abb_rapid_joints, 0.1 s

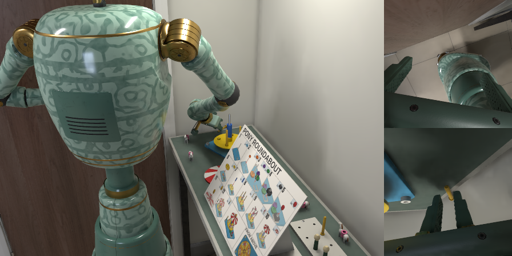R joints 37 26 -75 64 13 -66 117, 532 -273 29, 63 -32 -70, 45 89 0, 19. L joints 8 50 -60 131 47 -99 -88, 236 198 111, 21 -3 -98, -12 -99 0, 110. Torso joints 488. Base. Camera -1081 -507 866, 87 19 -46, 20 -98 -4
T_ROB_R: MoveAbsJ [37.4,26.1,-75.1,64.3,12.9,-65.5,117.4], vmax, fine, tool0;
T_ROB_R: g_MoveTo 19.0;
T_ROB_L: MoveAbsJ [8.0,49.8,-60.2,131.1,47.4,-98.5,-87.9], vmax, fine, tool0;
T_ROB_L: g_MoveTo 110.0;
Set_torso [487.8];
Set_base [0.0,0.0,0.0];

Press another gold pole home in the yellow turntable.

T_ROB_R: MoveAbsJ [38.5,23.6,-75.7,57.4,11.5,-60.7,116.4], vmax, fine, tool0;
Set_base [0.1,0.0,0.0];
